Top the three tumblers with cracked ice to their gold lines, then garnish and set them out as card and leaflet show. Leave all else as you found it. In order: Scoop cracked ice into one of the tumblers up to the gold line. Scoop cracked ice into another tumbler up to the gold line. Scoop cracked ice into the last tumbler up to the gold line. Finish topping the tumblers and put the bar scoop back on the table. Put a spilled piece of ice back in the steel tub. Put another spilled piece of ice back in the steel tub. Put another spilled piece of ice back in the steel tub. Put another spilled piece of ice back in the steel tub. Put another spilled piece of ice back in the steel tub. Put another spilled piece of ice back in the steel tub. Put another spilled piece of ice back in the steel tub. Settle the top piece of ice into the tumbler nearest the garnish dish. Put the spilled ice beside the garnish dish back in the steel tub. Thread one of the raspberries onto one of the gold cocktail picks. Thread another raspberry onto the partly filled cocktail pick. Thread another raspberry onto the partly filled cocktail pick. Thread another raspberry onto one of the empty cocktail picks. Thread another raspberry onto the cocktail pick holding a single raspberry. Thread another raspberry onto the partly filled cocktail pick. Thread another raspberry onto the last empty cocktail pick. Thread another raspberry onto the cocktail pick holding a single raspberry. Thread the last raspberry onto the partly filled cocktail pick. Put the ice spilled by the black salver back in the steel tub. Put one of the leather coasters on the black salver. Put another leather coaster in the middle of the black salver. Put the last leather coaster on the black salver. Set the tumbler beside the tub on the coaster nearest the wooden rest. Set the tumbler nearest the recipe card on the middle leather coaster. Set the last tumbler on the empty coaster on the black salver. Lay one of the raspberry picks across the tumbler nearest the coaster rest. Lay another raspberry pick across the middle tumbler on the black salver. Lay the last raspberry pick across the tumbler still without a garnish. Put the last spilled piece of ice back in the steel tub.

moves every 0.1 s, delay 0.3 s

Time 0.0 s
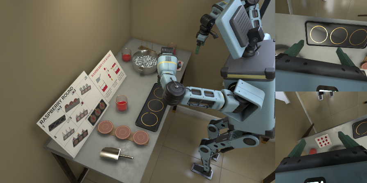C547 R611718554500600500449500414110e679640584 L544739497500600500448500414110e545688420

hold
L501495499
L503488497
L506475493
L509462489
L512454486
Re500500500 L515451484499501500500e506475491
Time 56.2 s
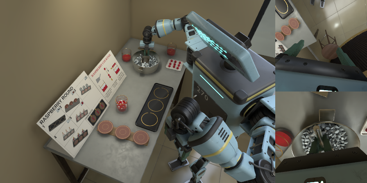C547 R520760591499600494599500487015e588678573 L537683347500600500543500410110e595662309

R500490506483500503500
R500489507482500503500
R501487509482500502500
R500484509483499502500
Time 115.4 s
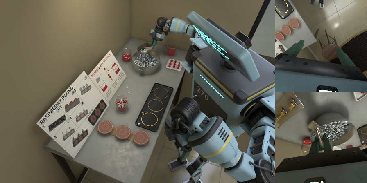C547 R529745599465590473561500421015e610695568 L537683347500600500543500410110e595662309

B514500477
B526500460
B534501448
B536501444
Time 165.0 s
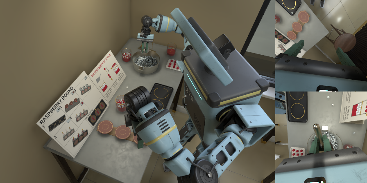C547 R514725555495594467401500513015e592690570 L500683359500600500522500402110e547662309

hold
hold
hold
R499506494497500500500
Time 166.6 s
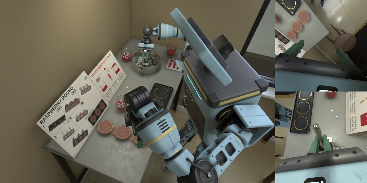C547 R514741547492579439401500513015e595696568 L500683359500600500522500402110e547663309

R500509502504500499500
R500509502504500499500
R501509502504500499500e499501500
R501510503504500500500e501504499
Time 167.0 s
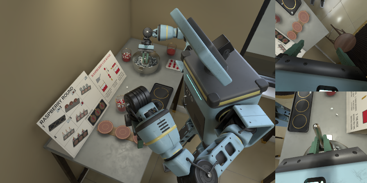C547 R515745548492579439401500513015e594696569 L500683359500600500522500402110e547663309

R500509503504500500500e500500500
R500507503503500500500e501499500
R500504504
R501503507
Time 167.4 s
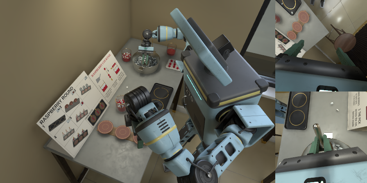C547 R515749549493582444401500513015e594696568 L500683359500600500522500402110e547663309

R502501510
R502501511
R501502511501501499500
R501505510504500499500
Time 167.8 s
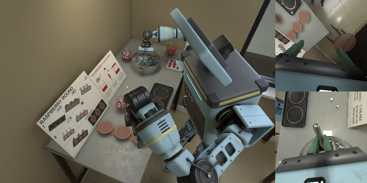C547 R515751551493585447401500513015e594696569 L500683359500600500522500402110e547663309

R501507509507500499500
R501510509509500499500
R501511509511500498500
R502512509511500498500e501499500
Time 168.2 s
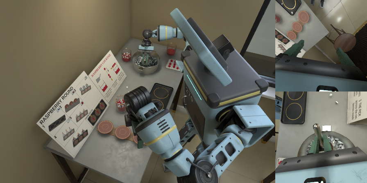C547 R516752556493586450401500513015e594695569 L500683359500600500522500402110e547663309

R501512508510500499500
R501511507509501499500
R502510506509500498500
R501509506507500499500
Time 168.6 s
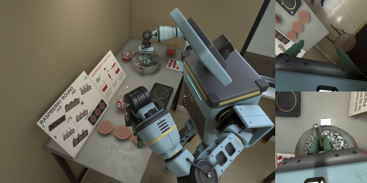C547 R516755559495593462401500513015e594693569 L500683359500600500522500402110e547663309

R501508506506500499500
R501507505506500499500
R501507505505500499500
R500506505505500500500
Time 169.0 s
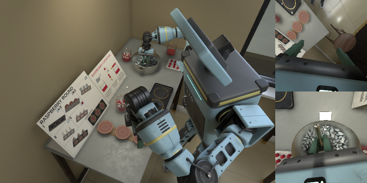C547 R517760562497597477401500513015e593692569 L500683359500600500522500402110e547663309

R500505504505500500500
R500502502504500499500
R500498500504501499500
R500493498505501499500
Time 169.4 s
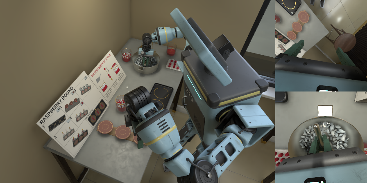C547 R517762565498599485401500513015e592690570 L500683359500600500522500402110e547663309

R500489497507500499500
R500488496510499499500e499500500
R500489495512500498500e496498501
R500490495515500497500e489495502
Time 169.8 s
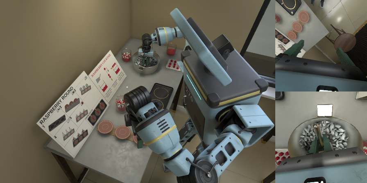C547 R517762565499600493401500514015e592689570 L500683359500600500522500402110e547663309

R499490494517500497500
R499489493518500498500
R499487493518500498500
R501484491518501497500
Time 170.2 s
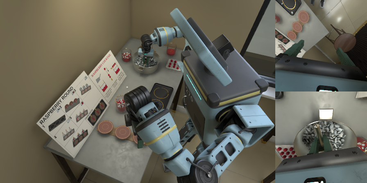C547 R517757563502599511401500514015e590688570 L500683359500600500522500402110e547662309

R505483491516503497500
R515484498510508497500
R525486506505513498500
R531490512502517499500
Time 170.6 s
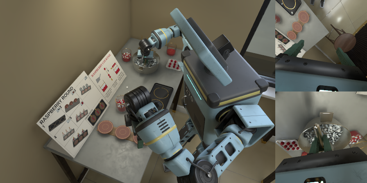C547 R516751559505593537401499514015e581685571 L500683359500600500522500402110e547663309

R533494516500518500500e527492497
R532499519500519500500e528484497
R531502521500519500500e524481496
R529504523500518499500
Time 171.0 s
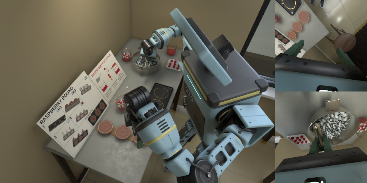C547 R524746560513588545404500529015e585684571 L499683359500600500522500402110e547663309

R528506524500518499500
R528507523500519499500
R527504522501518500500
R522502517501514500500e517501494
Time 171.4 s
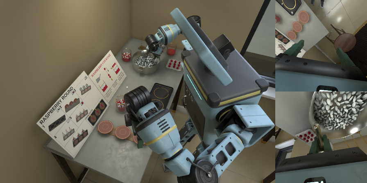C547 R538745569525588539416499555015e596677570 L500683359500600500522500402110e547662309

R516501511500509500500
R508500505500504500500
hold
R500500500500500499500
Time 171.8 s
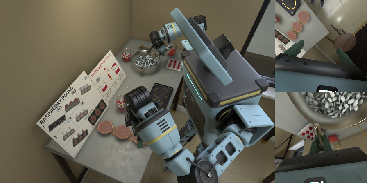C547 R551748580536588530436499577015e605676567 L500683359500600500522500402110e547663309

hold
hold
hold
hold
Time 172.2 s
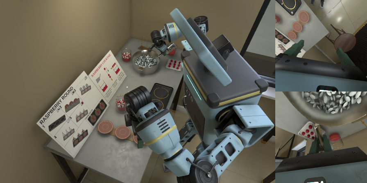C547 R553748581536589529439499579015e606676566 L500683359500600500522500402110e547663309

hold
hold
hold
hold
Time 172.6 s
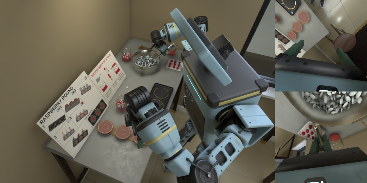C547 R553748581537588529439500579015e606676566 L500683359500600500522500402110e547663309

hold
hold
hold
hold
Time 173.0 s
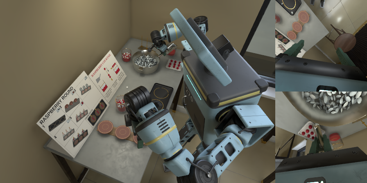C547 R553748581537588529439500579015e606676566 L500683359500600500522500402110e547663309

hold
hold
R500499500
hold
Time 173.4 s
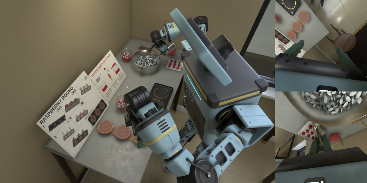C547 R553748581537588529439500579015e606676566 L500683359500600500522500402110e547663309

hold
R497500505500500501500
R493499512499500502500
R488499521497500504500
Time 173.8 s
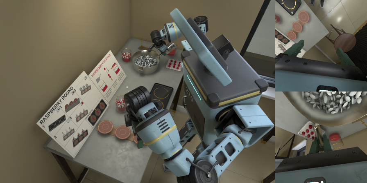C547 R553748581537588529439500579015e606676566 L500683359500600500522500402110e547663309

R483499528496500506500e496507502
R484498529495500508500
R486497526494500509500
R492495517493500510500
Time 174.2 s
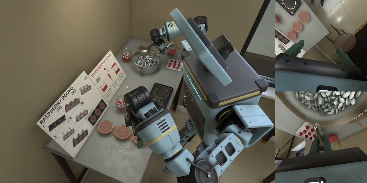C547 R550748586534590526439500579015e605676567 L500683359500600500522500402110e547663309

R497494508492500511500
R501493503492500512500
R502493502492500512500e518511493
R502493502492500511500
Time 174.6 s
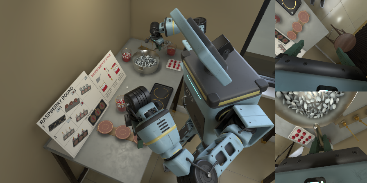C547 R545746597522596517439500579015e605679567 L500683359500600500522500402110e547663309

R502492502492500510500
R503492502493500509500
R503493502494500508500
R503494502494501508500
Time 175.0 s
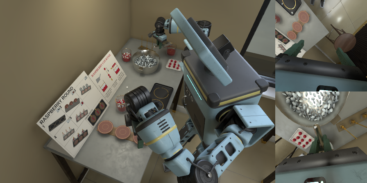C547 R545743598504600504439499579015e612683564 L500683359500600500522500402110e547662309

R503494502494500508500
R503494503495500506500
R502495502496500505500
R502496502497500505500
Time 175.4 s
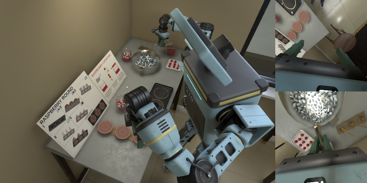C547 R547740599491599494440499580015e617686562 L500683359500600500522500402110e547663309

R503496502497500505500
R503495502497500504500e502508498
R503496501497500504500e501507499
R502497502497500504500
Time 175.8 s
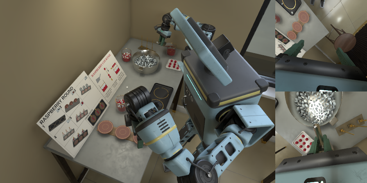C547 R548738600482598487440499580015e619688561 L500683359500600500522500402110e547663309

R502496502497500504500
R502495502497500504500
R503495502497500504500
R503496502496500505500
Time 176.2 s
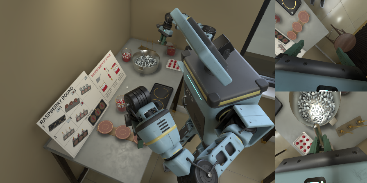C547 R549737601476595483440499580015e620691560 L500683359500600500522500402110e547662309

R503496502496500505500
R503496502497500505500
R504496503496500505500
R504495503496500505500
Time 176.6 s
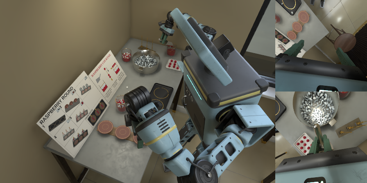C547 R550735602469592478440499580015e620692559 L500683359500600500522500402110e547663309

R504495503496500505500
R504495503496500505500
R504496503497500505500
R503496503498500503500
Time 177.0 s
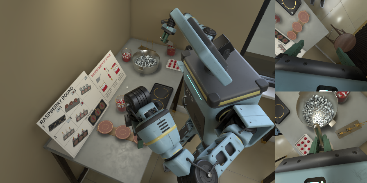C547 R552733603462588472440499580015e620694559 L500683359500600500522500402110e547663309

R502497502498500502500
hold
R500498500
R499498499501500499500
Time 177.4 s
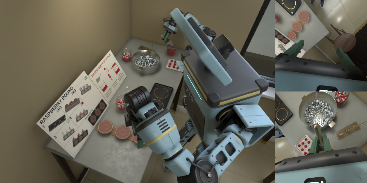C547 R554731604457584468440499580015e620695559 L500683359500600500522500402110e547663309

R497499498503500496500
R495500496506500491500
R492501493509500487500e500488502
R490502492511500486500e499487502
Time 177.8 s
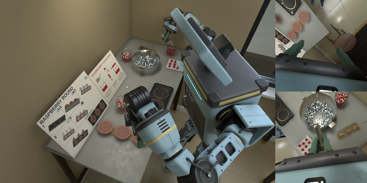C547 R553730604456584468440499580015e620695559 L500683359500600500522500402110e547663309

R491504493512500485500e496486504
R492508493511500485500
R493511494511500485500
R492511494511500486500
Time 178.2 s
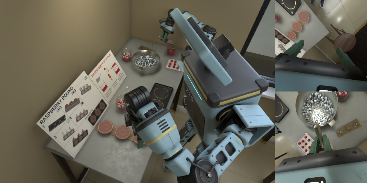C547 R550731602472594479440500580015e620689560 L500683359500600500522500402110e547663309

R490510493511501486500
R482508489508506488500
R470505485505511492500e470496513
R461503482503514495500e465501513
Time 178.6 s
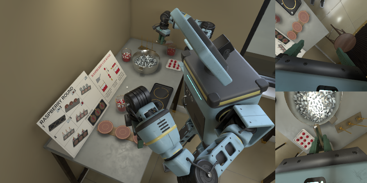C547 R547735600491599494440499580015e616683562 L500683359500600500522500402110e547663309

R456501480501517498500e461501512
R454501479500518499500e458500511
R453500478501518499500e456501509
R456499479501517500500e459501506
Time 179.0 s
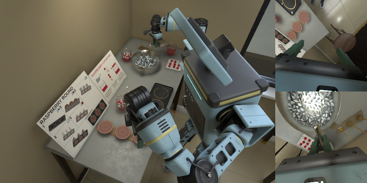C547 R534738593507600505452499588015e604680568 L500683359500600500522500402110e547662309

R460497481500515502500e466502503
R469491485499510508500
R479485489498505513500
R486481492497502517500
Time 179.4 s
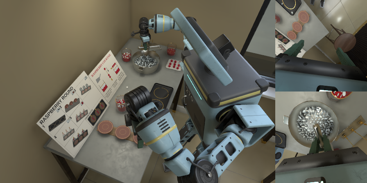C547 R516739584508600503474499597015e585680571 L500683359500600500522500402110e547663309

R488481493497500518500
R488480493498500518500
R487480493498500518500e519510497
R490484495498500515500
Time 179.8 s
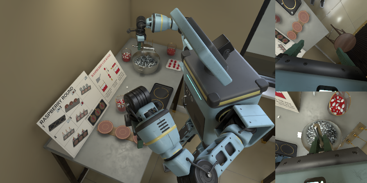C547 R503733578491600500488499599015e584681571 L500683359500600500522500402110e547662309

R494489497498500510500
R497493498499500505500
hold
hold
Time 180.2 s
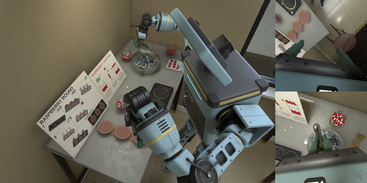C547 R498725575465594497488499599015e592685570 L500683359500600500522500402110e547663309

hold
hold
hold
hold
